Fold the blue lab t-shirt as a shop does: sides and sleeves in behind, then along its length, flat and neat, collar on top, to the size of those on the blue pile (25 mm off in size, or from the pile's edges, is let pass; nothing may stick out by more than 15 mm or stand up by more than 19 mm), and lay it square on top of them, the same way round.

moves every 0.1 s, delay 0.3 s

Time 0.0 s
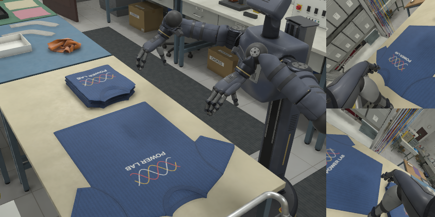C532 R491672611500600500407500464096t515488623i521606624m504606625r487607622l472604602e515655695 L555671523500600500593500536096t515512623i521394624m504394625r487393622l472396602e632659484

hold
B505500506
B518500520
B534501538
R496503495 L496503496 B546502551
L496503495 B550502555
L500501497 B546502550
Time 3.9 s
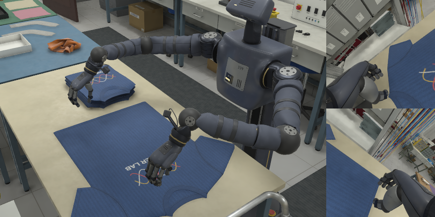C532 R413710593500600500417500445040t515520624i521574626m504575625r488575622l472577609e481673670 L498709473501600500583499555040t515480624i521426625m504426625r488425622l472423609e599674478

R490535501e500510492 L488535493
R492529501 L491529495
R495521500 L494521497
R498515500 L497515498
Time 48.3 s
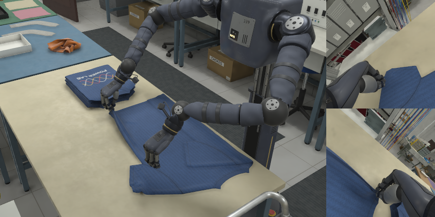C532 R440732619494600497417493445000t514539625i521552626m505551627r488547621l472549609e496643693 L494718505496600497583504555000t514456625i521447626m504450625r487450621l472448609e592656492

R509491506497500504500 L519478513498500502500t501498499i500502499
R509493506497500504500 L521480515498500502500
R510495506497500504500 L523483515498500503500m501500500e513496494
R511496507498500504500 L524486516499500503500t501497499e513497494
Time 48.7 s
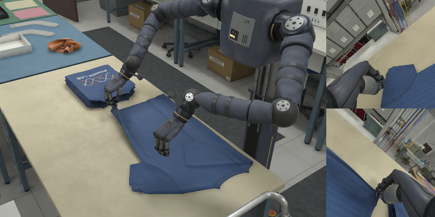C532 R443728621489599493417487445000t514539625i521552626m505551627r488547621l472549609e500641699 L503708510493600496583508556000t514457624i522448626m503450625r487450621l472448609e599655489

R511497507498500503500 L524489516499500502500t501496499i499503499m501501499
R509498507498500503500 L522493515499500501500
R507499506498499503500 L519495513499500501500
R506500504498499502500 L514497510499500501500i500503499
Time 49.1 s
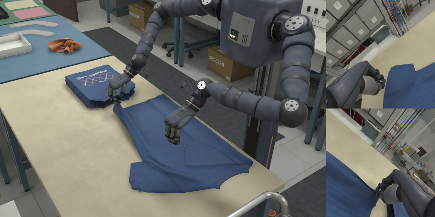C532 R448725624483598490418480446000t514539625i521552626m505551627r488547621l472549609e503640704 L512700517489599493582513555000t514457624i522448626m504450625r487450621l472448609e604654486

R504500503 L510498507499500501500
hold
R501500500500500501500 Lt500497499
Li500502499
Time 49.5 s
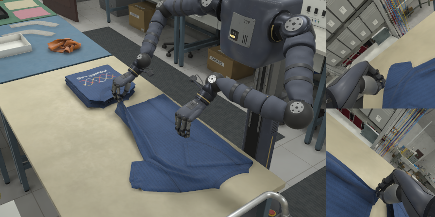C532 R451724626479597487420475446000t514539625i521552626m505551627r488547621l472549609e506639707 L520698522487599491582516555000t514457624i522448626m504450625r487450621l472448609e608655486

hold
hold
R500500500
hold
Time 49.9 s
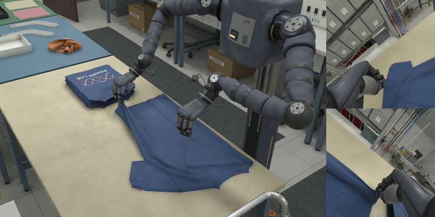C532 R451724626478597486420474446000t514539625i521552626m505551627r488547621l472549609e507639708 L522698523486599491582517555000t514457624i522448626m504450625r487450621l472448609e609655486

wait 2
L496502499
L491505496501501499500t500502500i500498501m499496501r500495501l500495501
L485507493t500515501i501487502m499487502r500487501l499489501
L480510491501500498500t500525500i500478500m500478501r500477501l500478500e488498502
L475513489501500497500t500523500i500479499m500483500r501481500l501481499
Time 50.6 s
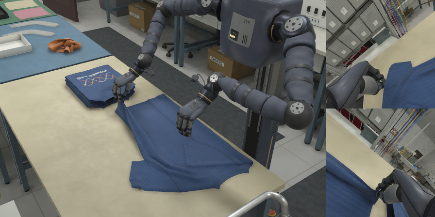C532 R451724626478597486420474446000t514539625i521552626m505551627r488547621l472549609e507639708 L521698523486599491582517555000t514457624i522448626m504450625r487450621l472448609e608655486

L472516488502500497500i499486499m500486499l501487499
L471519488502500498500m500493499r500495499l501494499
L471520488502500498500
L472521488502500497500i499500499
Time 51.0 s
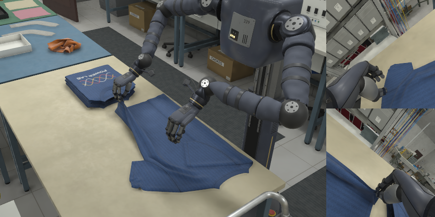C532 R451724626478597486420474446000t514539625i521552626m505551627r488547621l472549609e507639708 L513702519489599492583513555032t514477624i523429626m504431626r487429622l472428610e603655487

L473522488502500497500t501499500i499501499r500499500e479501509
L474524489502500498500
L474525489502500498500
L475526490
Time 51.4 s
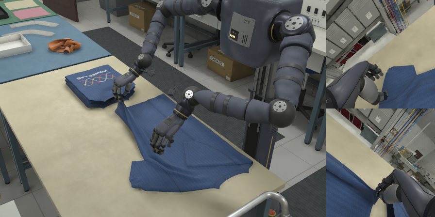C532 R451724626478597486420474446000t514539625i521552626m505551627r488547621l472549609e507639708 L500711514494600496583507555044t514483624i522424626m504425625r487425621l473423609e595657491

L476525490501500499500
L479528491501500499500
L481529492501500499500
L488528495500500499500
